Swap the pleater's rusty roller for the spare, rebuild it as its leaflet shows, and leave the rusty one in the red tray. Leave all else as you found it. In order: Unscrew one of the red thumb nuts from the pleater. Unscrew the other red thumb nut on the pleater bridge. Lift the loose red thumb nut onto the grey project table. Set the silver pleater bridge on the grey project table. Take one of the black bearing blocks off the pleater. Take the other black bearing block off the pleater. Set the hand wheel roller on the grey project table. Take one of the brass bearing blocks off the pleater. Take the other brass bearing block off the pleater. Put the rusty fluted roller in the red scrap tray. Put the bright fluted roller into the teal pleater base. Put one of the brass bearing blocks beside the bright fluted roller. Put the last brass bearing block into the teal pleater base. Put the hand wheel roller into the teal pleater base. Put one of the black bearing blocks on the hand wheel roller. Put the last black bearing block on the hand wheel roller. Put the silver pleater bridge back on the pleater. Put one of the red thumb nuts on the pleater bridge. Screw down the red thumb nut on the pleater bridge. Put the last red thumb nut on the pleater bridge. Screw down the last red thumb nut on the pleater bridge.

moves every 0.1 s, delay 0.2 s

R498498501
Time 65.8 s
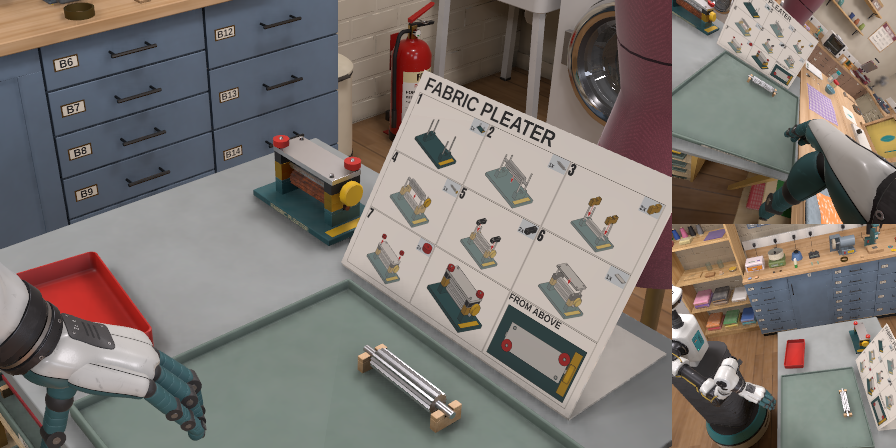C531 R461646399500600500590500544096t515488623i521606624m504606625r487607622l472604602e393661380

hold
Ri501500500r500489501l500498501
R499498500i502500500m501500500r500458494l502476507
Ri502500500m502500500r502437467l506446496
Rm502500500r503450448l507440468
Rl505463455
Rl501490465
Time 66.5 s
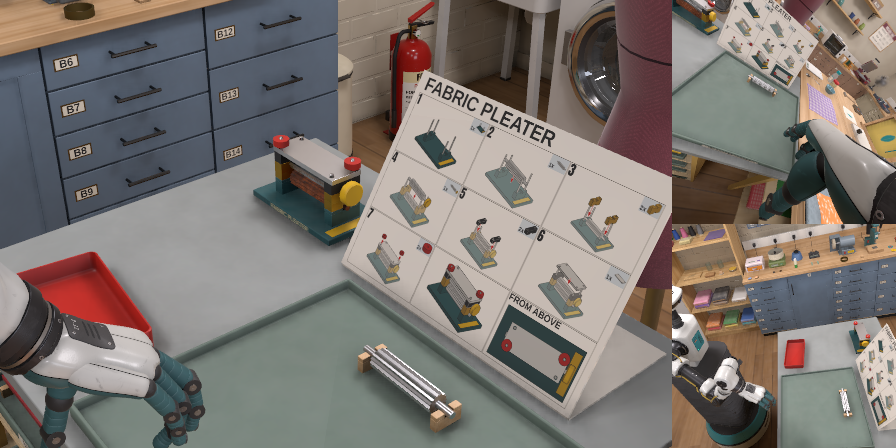C531 R461646399500600500590500544096t515488623i523605624m505606625r488561613l474576609e394660380

Rl500500486
Rr500501495l500501494
R498496501
R498490500e499492499
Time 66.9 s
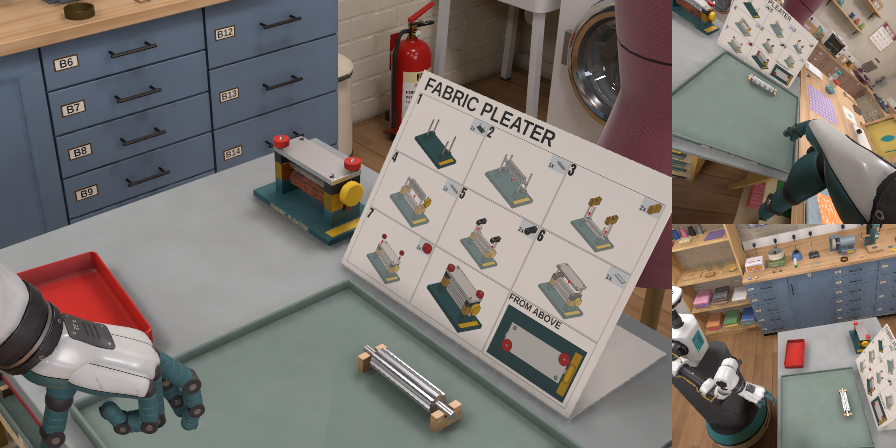C531 R461646399500600500590500544096t515488623i523606624m506606625r490539571l478539563e394660380

R498483500500500499500e497484498
R498476500e496477498
R497474501e497474500
R498472501e498472501
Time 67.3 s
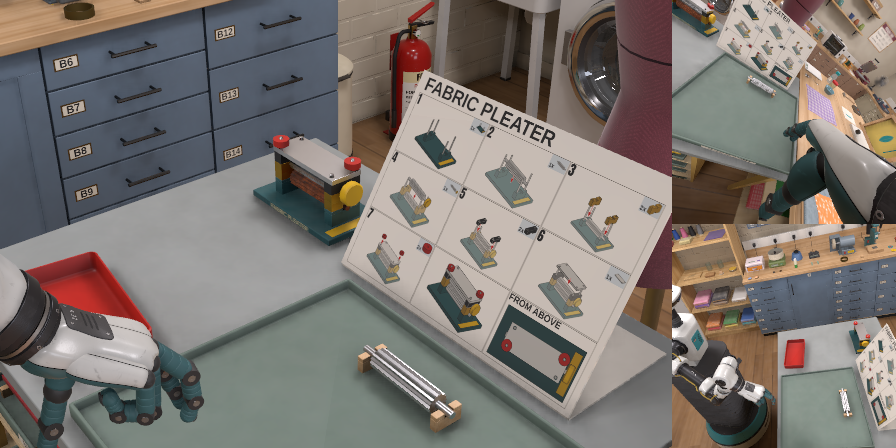C531 R461641399501600500590499544096t515488623i523606624m506606625r490540566l479539560e393654380

R499473501e498473500
R499476501e497475499
R499479501e497477498
R499479501e497477498
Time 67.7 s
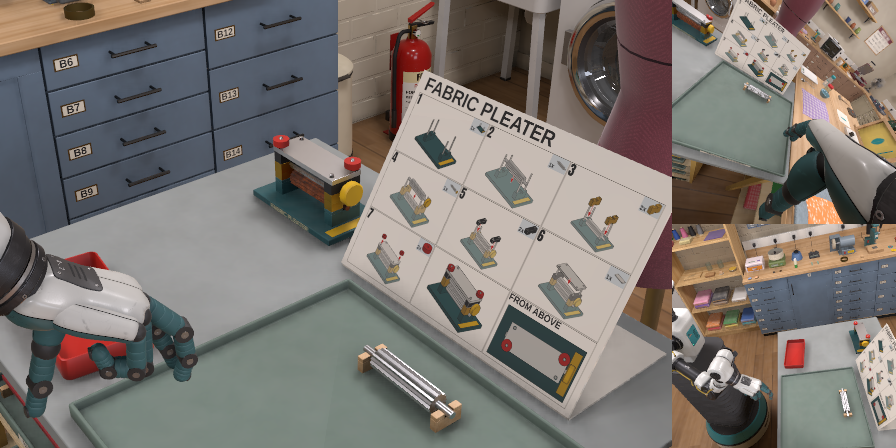C531 R460631399501600500590499544096t515488623i523606624m506606625r490540566l479539560e392645381

R499479501e497478498
R498477501e498477498
R498478500e498478498
R499479500e498478498
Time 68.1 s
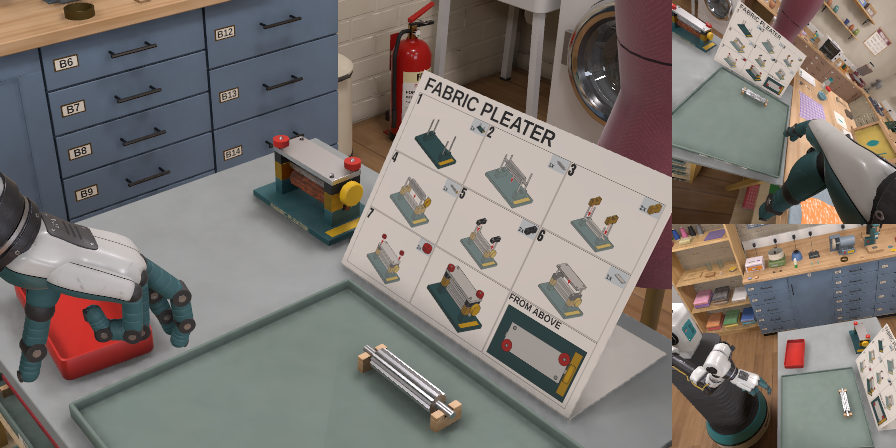C531 R461621399500600500590499544096t515488623i523606624m506606625r490540566l479539560e390632381

R499479501e498478498
R499479501500500500500e498478499
R499480501e498479498
R498485501e497483497
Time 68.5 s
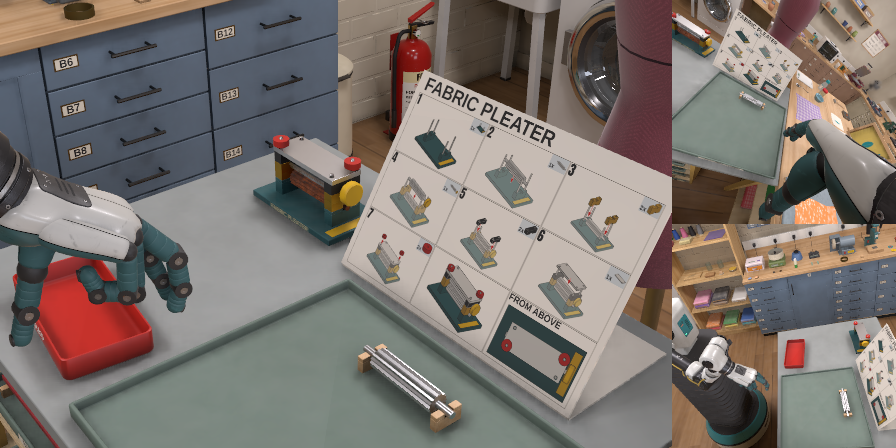C531 R461613399500600500590500544096t515488623i523606624m506606625r490540566l479539560e390625381

R498491501e498489497
hold
hold
hold
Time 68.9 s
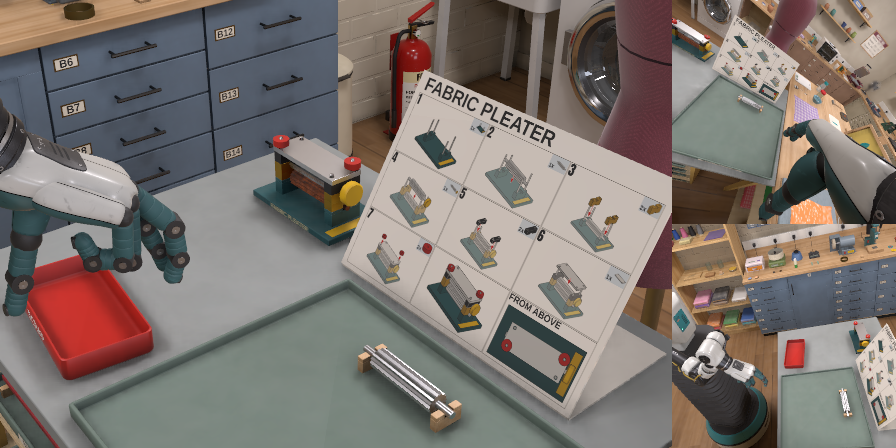C531 R461607399500600500590500544096t515488623i523606624m506606625r490540566l479539560e388618380

hold
hold
B500501500
B501506499
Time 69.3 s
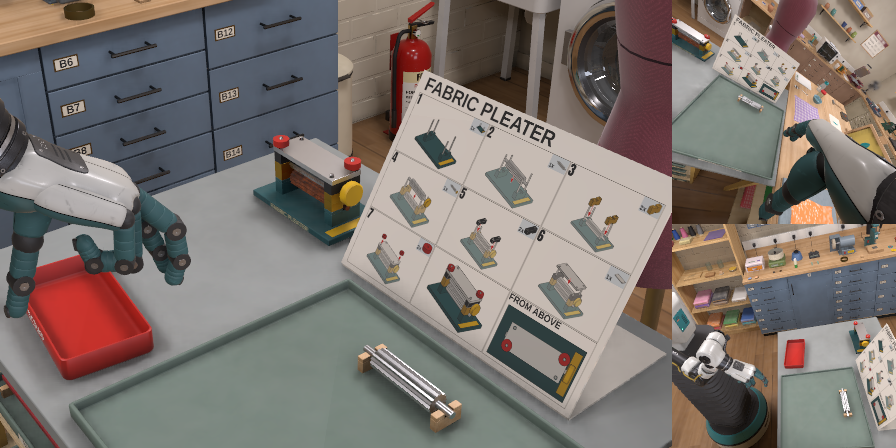C531 R461607399500600500590500544096t515488623i523606624m506606625r490540566l479539560e389618380

B502512498
B503519496
B504526495
B505533494
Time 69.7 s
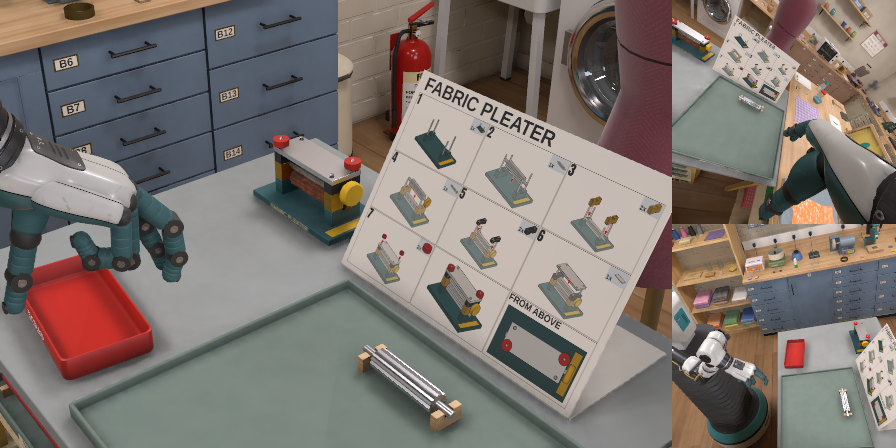C531 R459607402500600500590500544096t515488623i523606624m506606625r490540566l479539560e387618385

B506539493
B507544492
B508549491
B508554491
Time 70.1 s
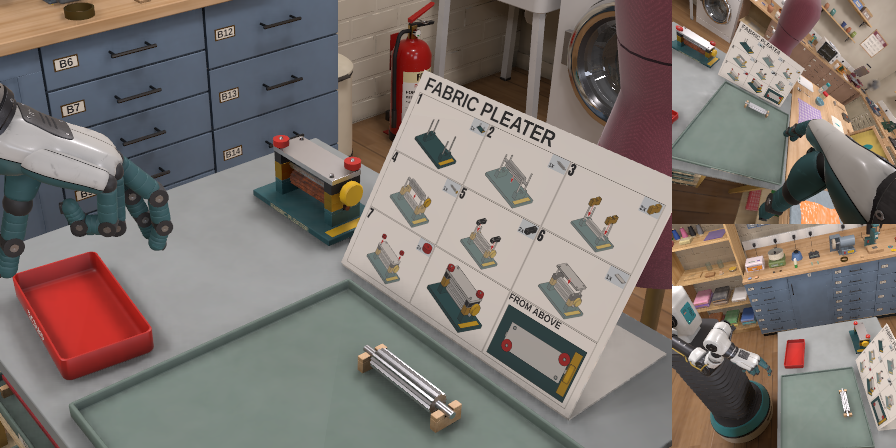C531 R454607415500600500591500542096t515488623i523606624m506606625r490540566l479539560e381618399

B509559490
B510562489
B511565488
B511567488
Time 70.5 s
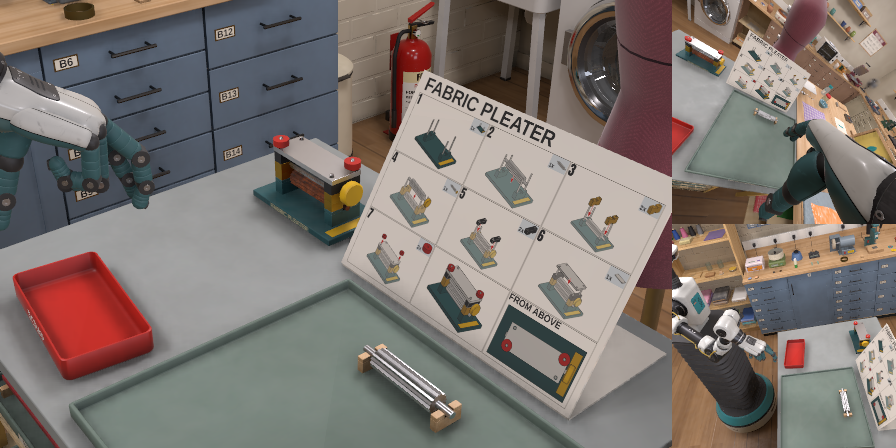C531 R447607435500600500592500539096t515488623i523606624m506606625r490540566l479539560e374618421

B511569487
B511571487
B511571487
B511571487
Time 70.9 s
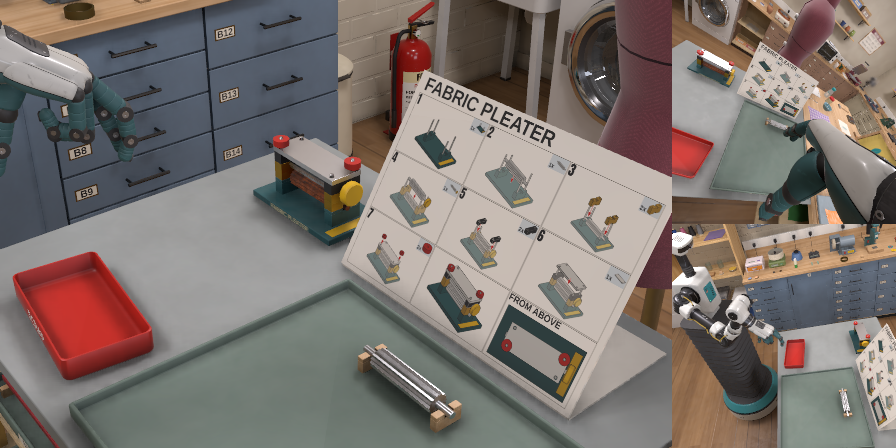C531 R439607458500600500594500535096t515488623i523606624m506606625r490540566l479539560e365618447

B511570487
B511568488
B511565489
B510563489
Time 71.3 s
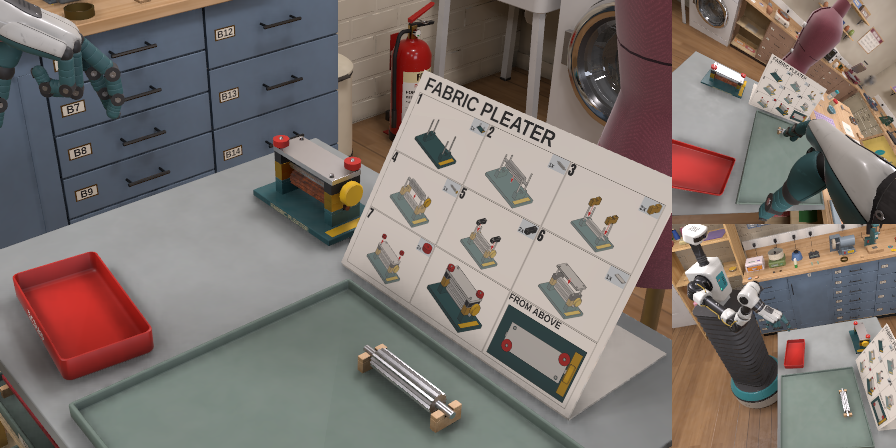C531 R431607483500600500595500532096t515488623i523606624m506606625r490540566l479539560e357618474

B509559489
B509555490
B508551491
B507546492
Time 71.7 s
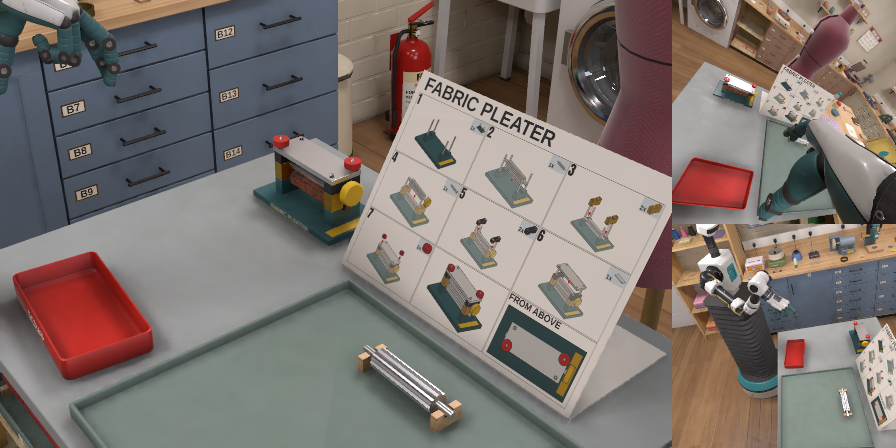C531 R427607501500600500596500529096t515488623i523606624m506606625r490540566l479539560e353618491

B506541492
B505534493
B505529495
B504522496
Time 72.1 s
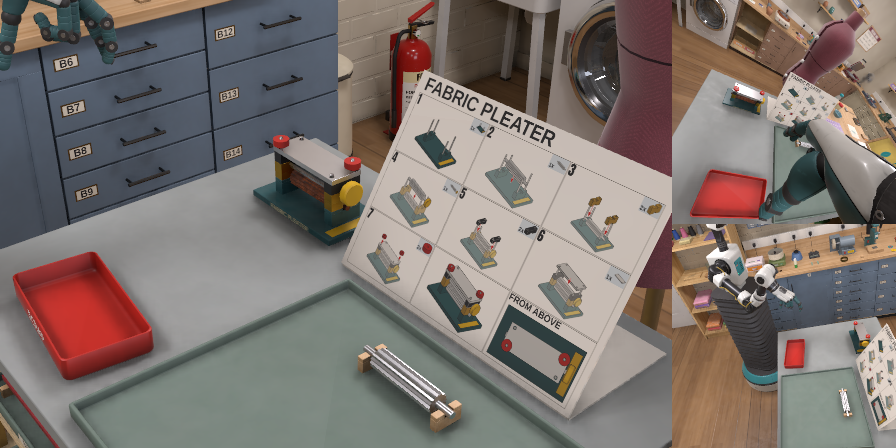C531 R423607518500600500597500526096t515488623i523606624m506606625r490540566l479539560e348618512

B502515497
B501508499
hold
hold
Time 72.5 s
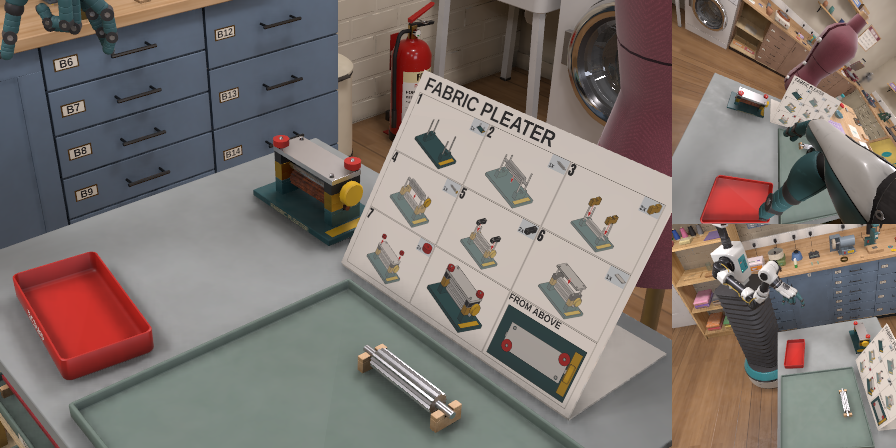C531 R422607524500600500597500525096t515488623i523606624m506606625r490540566l479539560e347618518

hold
hold
hold
hold
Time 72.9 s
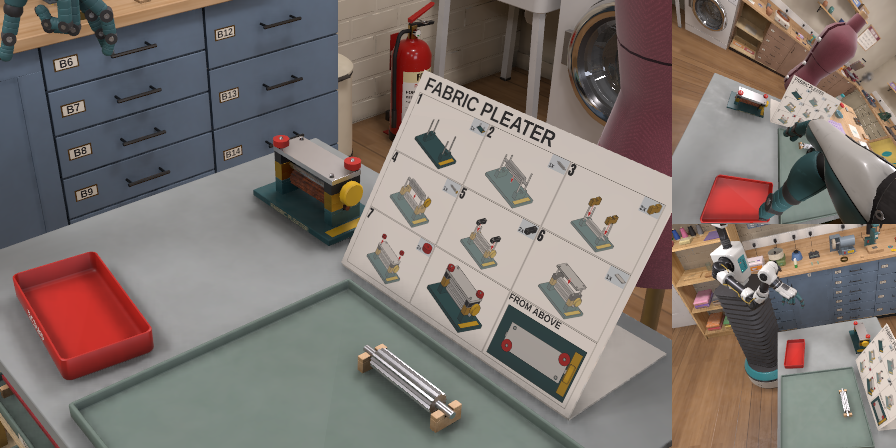C531 R422607523500600500597500525096t515488623i523606624m506606625r490540566l479539560e347618519

hold
hold
hold
B501500500
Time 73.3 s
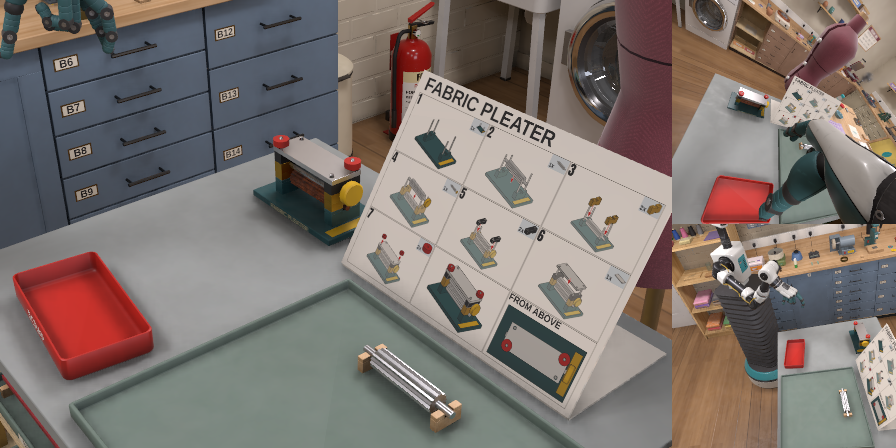C531 R422607524500600500597500525096t515488623i523606624m506606625r490540566l479539560e347618520

B503502499
B507505498
B512507498
B516509497
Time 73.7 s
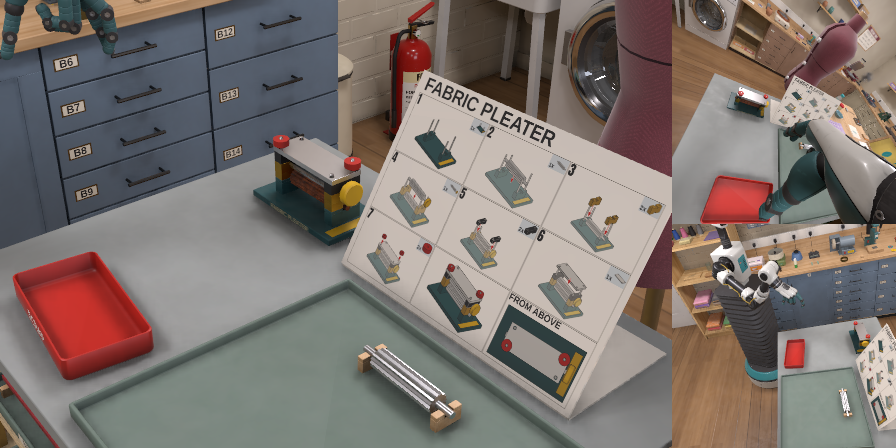C531 R422607524500600500597500525096t515488623i523606624m506606625r490540566l479539560e348618521

B519512496
B523514495
B527516495
B530518494
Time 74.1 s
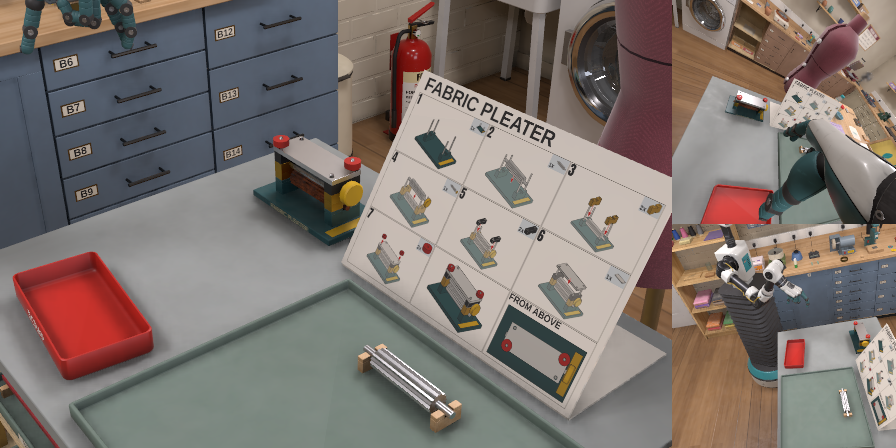C531 R429607529500600500597500524096t515488623i523606624m506606625r490540566l479539560e354618527

B534520493
B536521492
B539523492
B542525492
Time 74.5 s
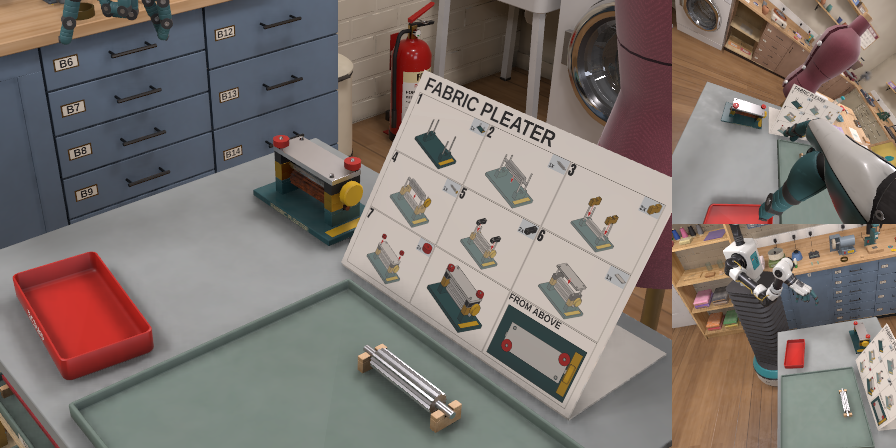C531 R440607538500600500598500522096t515488623i523606624m506606625r490540566l479539560e365618537

B544526491
B545526491
B547528490
B548528490
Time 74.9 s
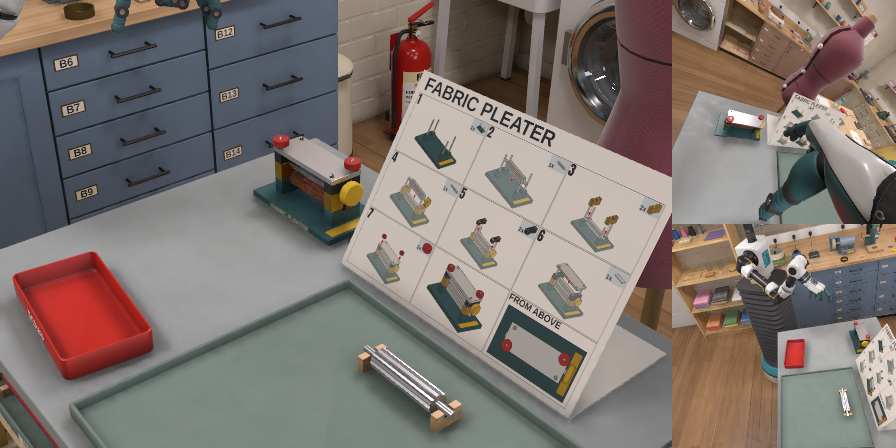C531 R453607547500600500598500520096t515488623i523606624m506606625r490540566l479539560e376618546

B549528490
B550529490
B549530490
B549529490
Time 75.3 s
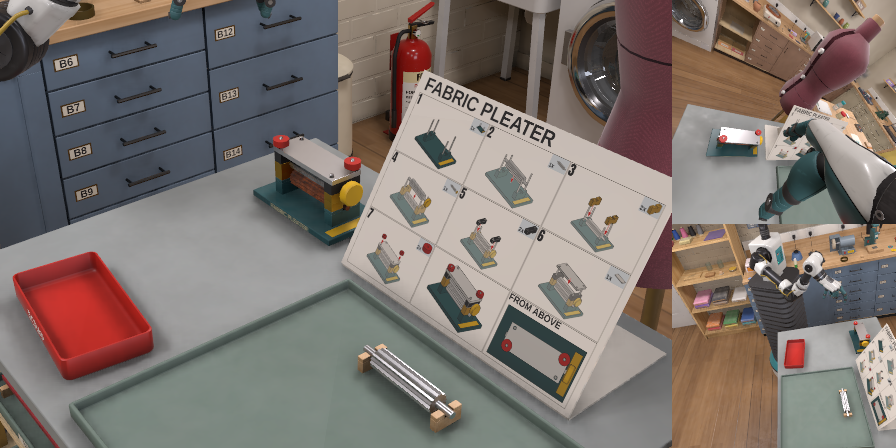C531 R472607560500600500599500516096t515488623i523606624m506606625r490540566l479539560e397618563

B549529490
B547528490
B546527490
B545526490
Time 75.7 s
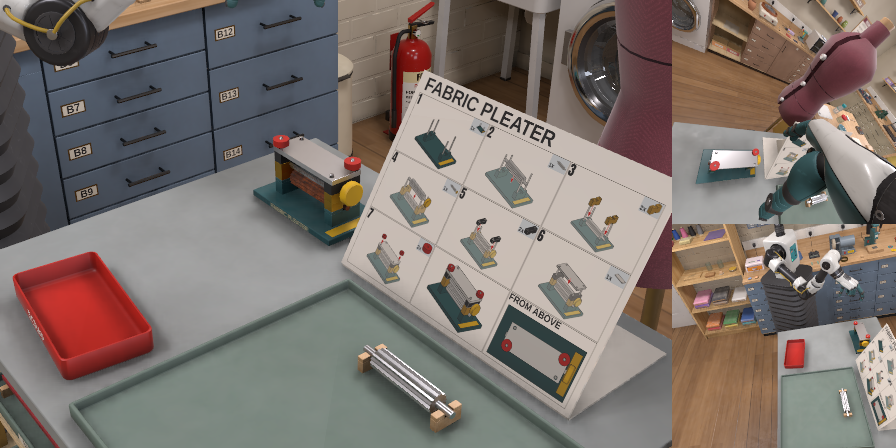C531 R489607571500600500599500513096t515488623i523606624m506606625r490540566l479539560e414618576

B543525491
B541524492
B538522493
B536521493
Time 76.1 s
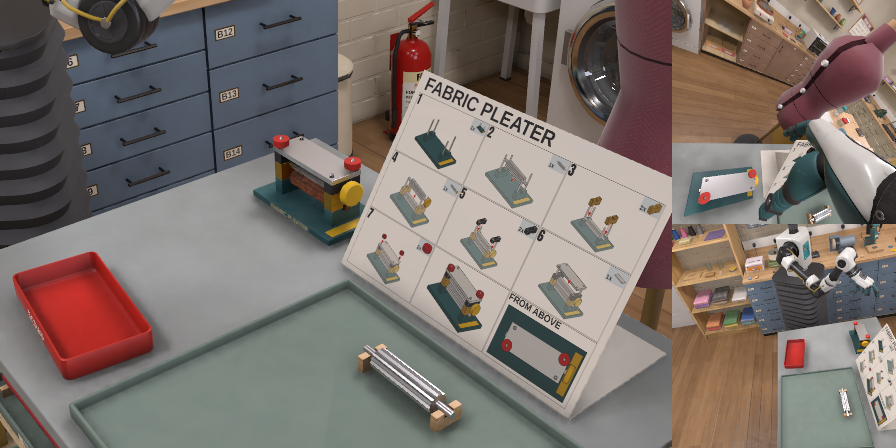C531 R505607580500600500599500510096t515488623i523606624m506606625r490540566l479539560e430618587

B532519493
B528517494
B525515495
B522513495
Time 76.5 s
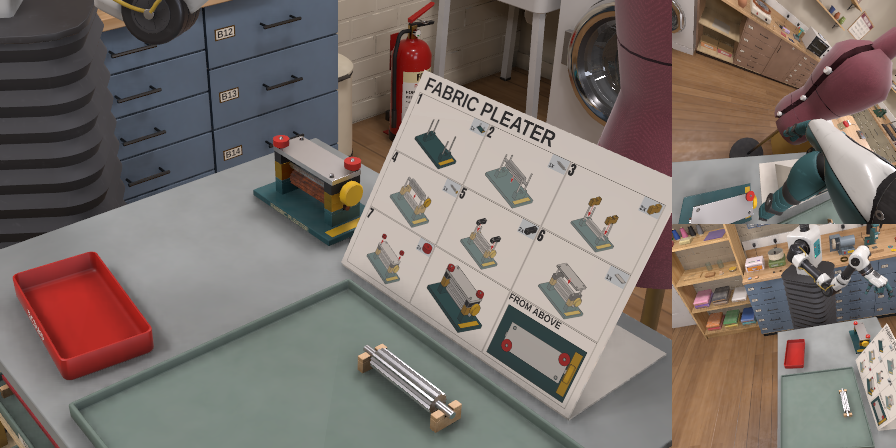C531 R517607587500600500600500508096t515488623i523606624m506606625r490540566l479539560e442618595

B518511496
B514508497
B509506498
B505504499
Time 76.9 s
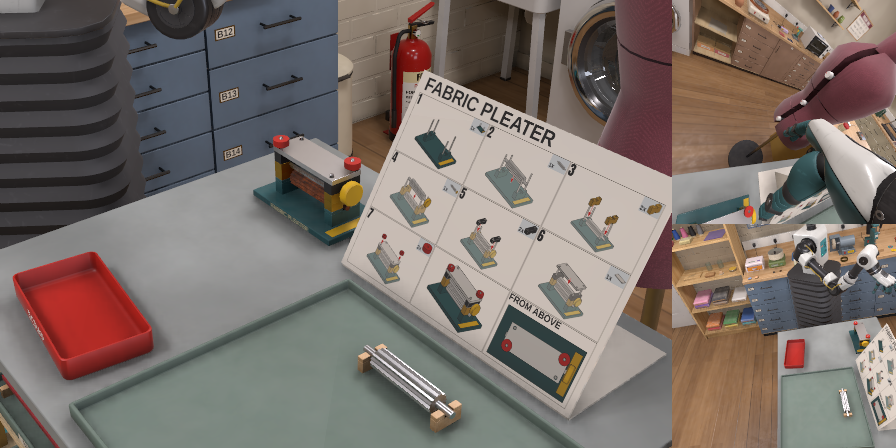C531 R523607591500600500600500507096t515488623i523606624m506606625r490540566l479539560e449618600

hold
hold
hold
hold
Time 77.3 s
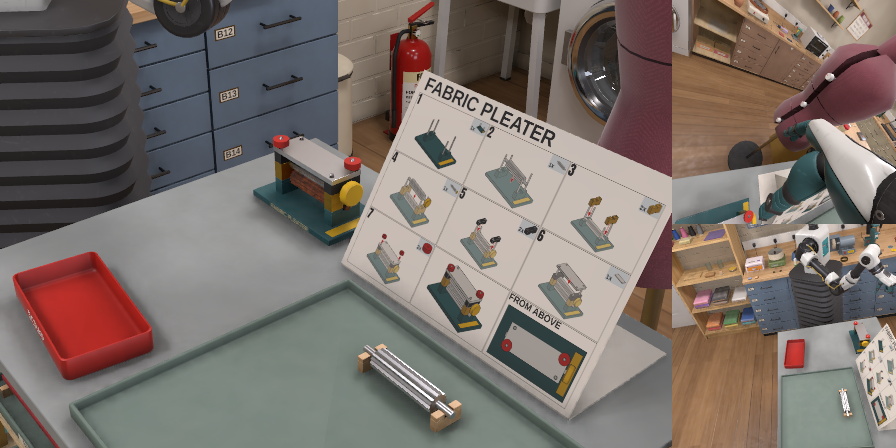C531 R524607591500600500600500507096t515488623i523606624m506606625r490540566l479539560e450618601

hold
hold
hold
hold
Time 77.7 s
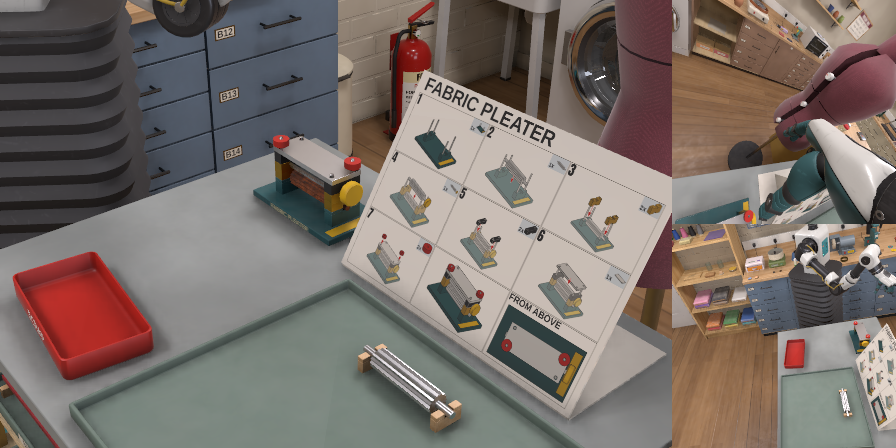C531 R524607591500600500600500507096t515488623i523606624m506606625r490540566l479539560e450618601

hold
hold
R496502495500496500500t500502501i500497501m500498500
R492506489500491500500t500512501i500485501m500488500
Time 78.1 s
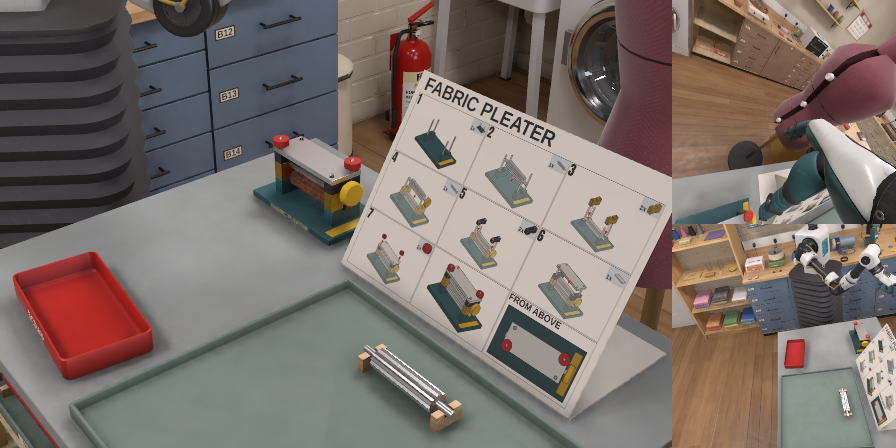C531 R524607591500600500600500507096t515488623i523606624m506606625r490540566l479539560e450618601

R488510481500487500500t500511501
R486512476500483500500t500513501i501489500m500488500
R485513474500481500500t500512500i501490500m500488500
R484514474500481500500t500512500i500489500m500488500
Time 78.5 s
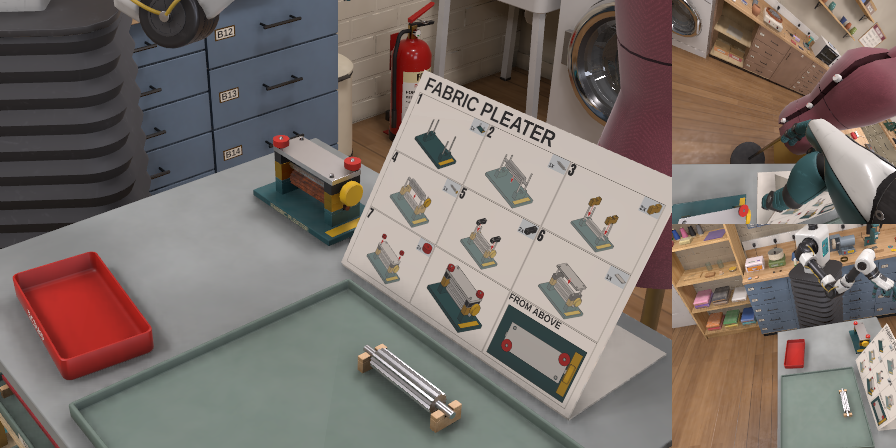C531 R520612583500600500597500525077t515500624i523590626m506594625r490540566l479539560e445621588

R484514475501482499500t500506500i500501500m500493500
R485514476501482500500t500513499i499495499m500493499r500500499l500500499
R487516477500483500500t500503500i500497500m500496500r500500499l501500500
R489520480500486500500t500502500r499500500
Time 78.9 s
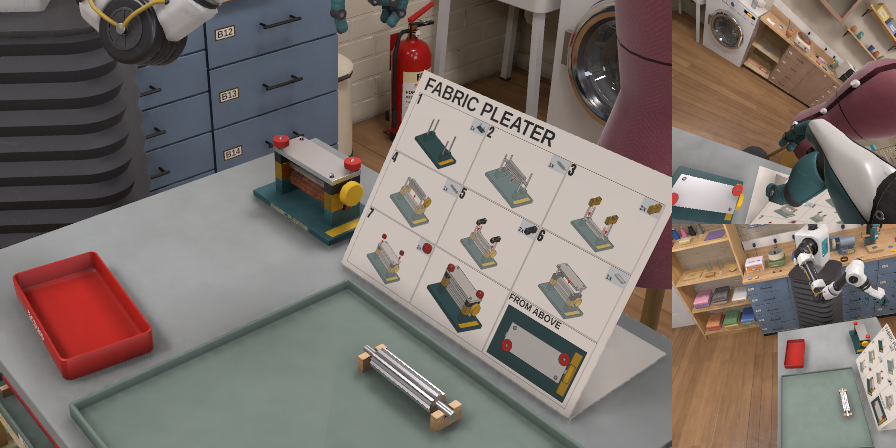C531 R515618573500600500588500548058t515511625i524584626m506583625r490540566l479539560e437620575

R492532489500491500500t501513498i500493500m500492499r500500499l500500499
R496542497t500499500i500499500m501500500r500500501l500499500
R498545501i500501500m500502500l500500501
R499538501r500500501l500500501
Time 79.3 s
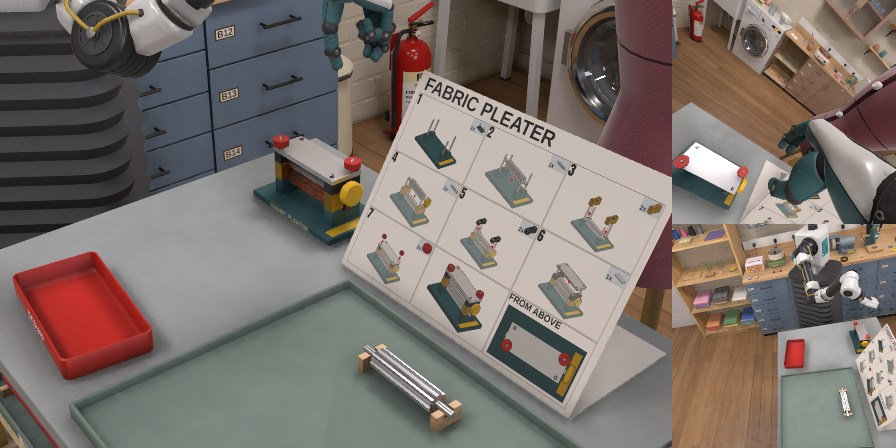C531 R512633566500600500578500563039t516522624i523576625m506575625r490540565l479539559e427623566

R499527501
R499516501
R499507501
hold
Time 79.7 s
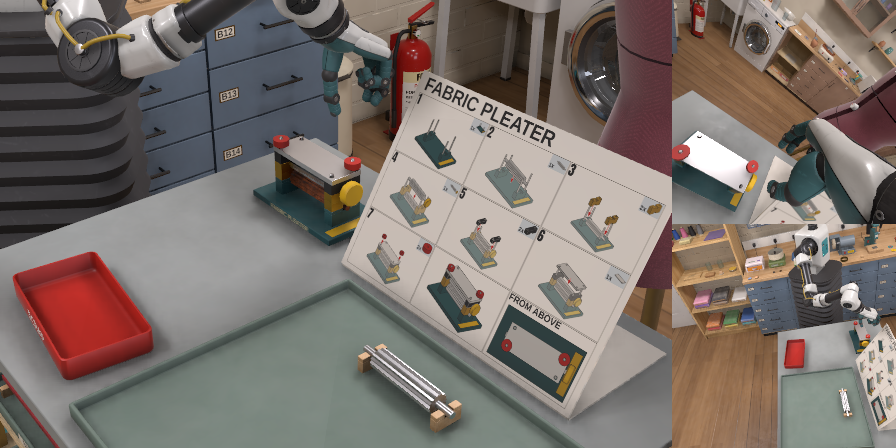C531 R512645566500600500578500563050t515514624i524579626m506579625r490540567l478539560e424627566

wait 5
R498497502
R497496502
R498497502
hold
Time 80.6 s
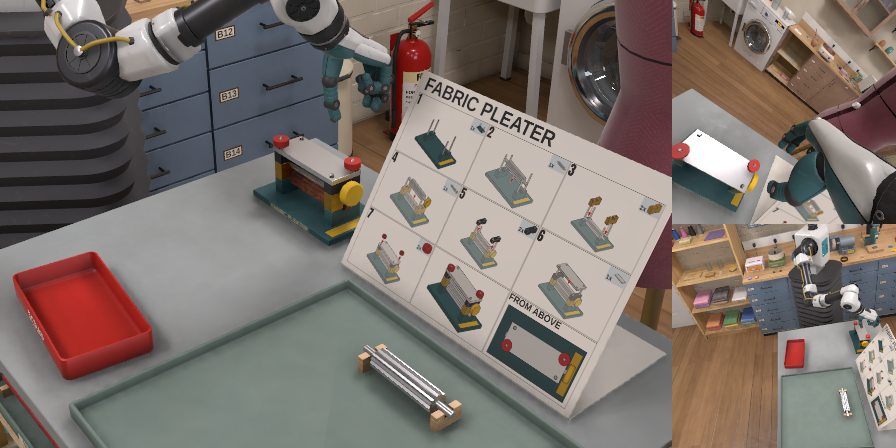C531 R512646566500600500578500563050t515514624i524579626m506579625r490540567l478539560e423628566

hold
R499499502t500503500i500499500m500499500
R498506503t500506500i500498500m500498500r500500499
R498516505t501519497i499491499m500492499r500500498l501500498
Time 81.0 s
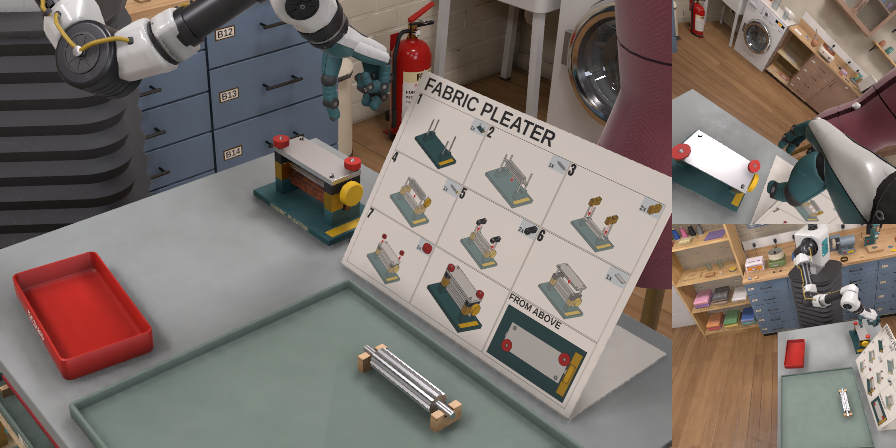C531 R511646566500600500578500563050t515514624i524579626m506579625r490540567l478539560e423628566

R498528508t500506500i500496500m500497500r500500499l500500499
R499536509500499500500t500496500i500499500
R499535508i501503500r500500501l500500501
R499529505
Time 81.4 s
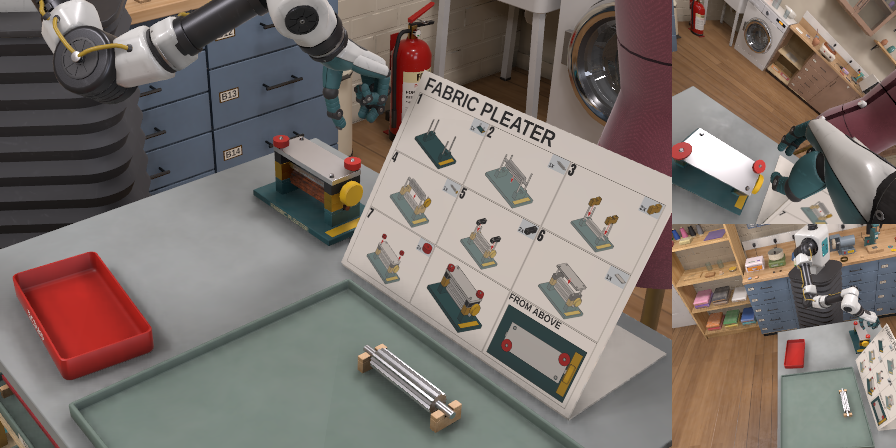C531 R511653568500600500578500562031t516527623i523573625m506574625r490540565l479539559e421631568

R498521503i500501500
R498512501
R498505501
hold
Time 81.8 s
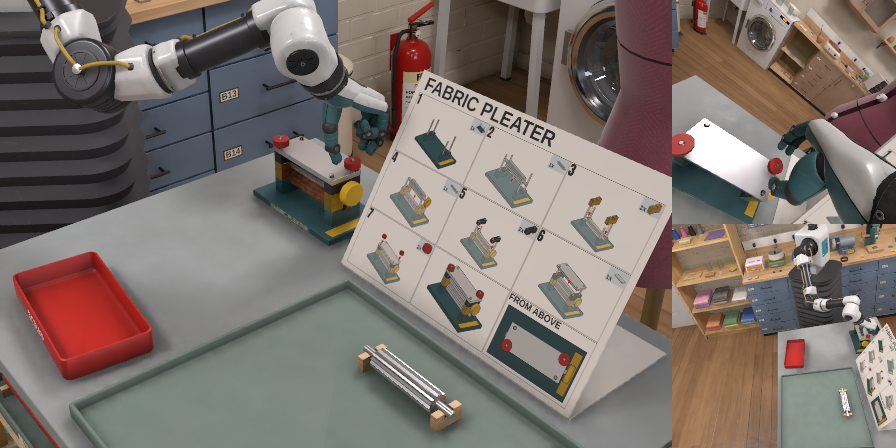C531 R511667570500600500577500563042t515518624i524576625m506575625r490540566l479539560e419637571

hold
hold
hold
R500498501500519500500t500505500i500495500m500496500
R500498501500538500500
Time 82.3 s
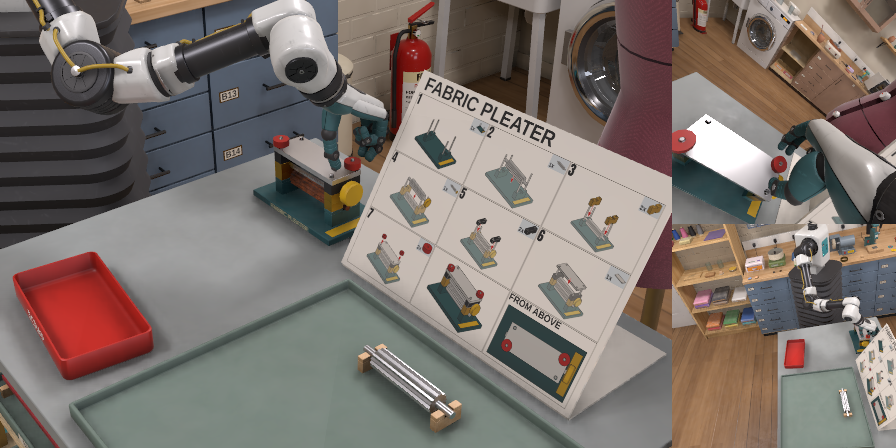C531 R511669570500600500577500563042t515518624i524576625m506575625r490540566l479539560e418637571

R498499502500545499500t500501500i500499500m500499500
R499498502499546499500t500508499i500496499m500496499r500500499l500500499
R499498502499546500500t500501500i500499500m500498500r500501500l501500500
R500498502500546500500t501510498i500494499m500495499r500501499l500500499
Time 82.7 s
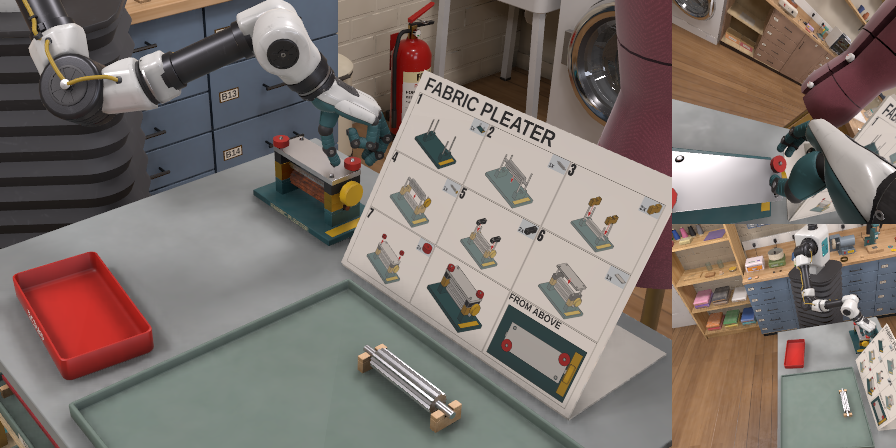C531 R511669570500600500600500508034t515523624i524571625m506572625r490540566l478539559e412645576

R500500501500546500500t500498501i500501501m500501501r500500501l500500501
R500500501499543501500m500501501
R499501502499528501500
R499501502t500504500i500494500m500495500
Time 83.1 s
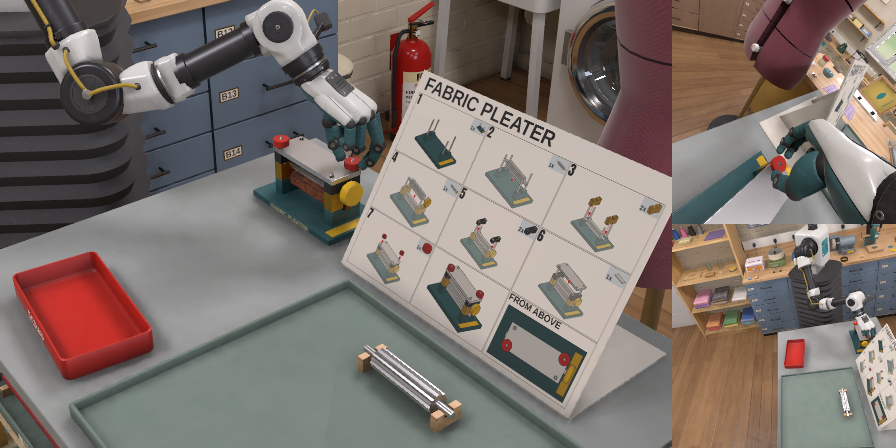C531 R511669570501600501583500445030t515526624i524570626m506570625r490540566l478539560e417651593

R498501500
Rt500505500i500493500m500495500
Rt500504500i500494500m500495500
R499499501500497500500t500499500i500499499m500495500
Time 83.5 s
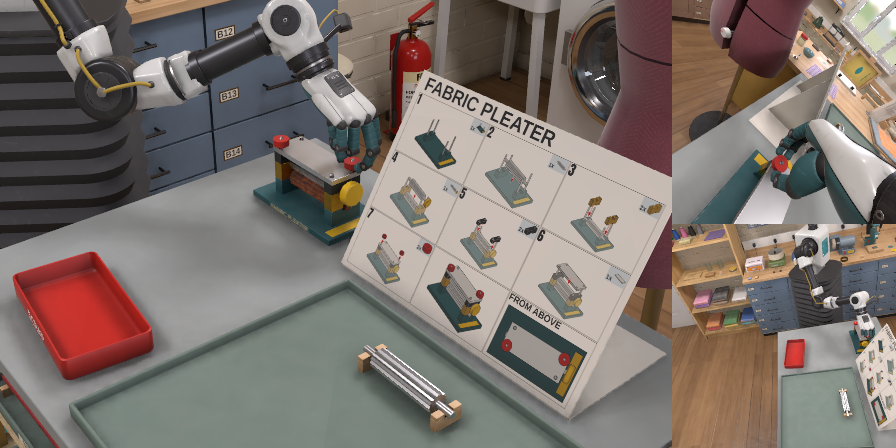C531 R511670570500600500578500438022t515528624i524565626m506566625r490540566l478539560e418652595

R499499501500477500500t500505499i499494499m500497499r500500499l501500499
R498499501500456500500t501520493i498488496m500492496r500500497l501500498
R498497501500447500500t503532487i497482494m500487494l501500497
R498496501500447500500t503535484i497480492m499485493r500500497
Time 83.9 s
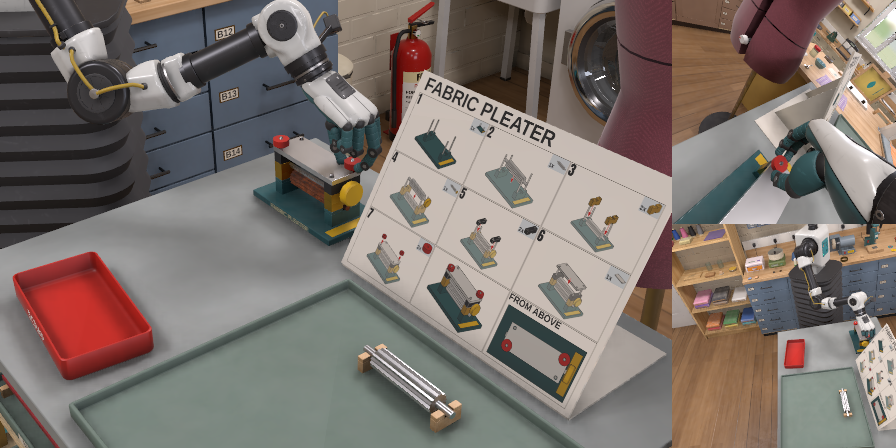C531 R511670570500600500590500457019t516529624i524563626m506562625r490540566l479539560e416651592

R499495501500462499500t503533485r500500497l501500497
R499495502501483499500t502529487i497482493m500486493l500500498
Rt501514496i498492498m501494498r500500499l500500499
R500495502500501500500t500499500i499501500m501501500r500500502l500500502
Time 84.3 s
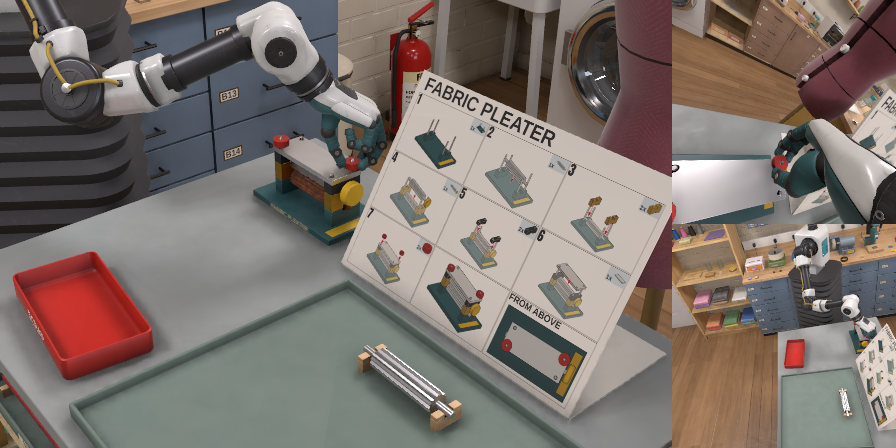C531 R511670570500600500598500519015t516532624i525562626m505562625r490540562l479539556e412644574

R499494502500516500500t500497500i499503500m500503500r500500502
R499494502500537500500t500496500i499505500m500504500
R499495502500550500500t500494500i499508500m500507500r500500501l500500501
R500497502499555500500t500494500i500506499r500500502l500500501
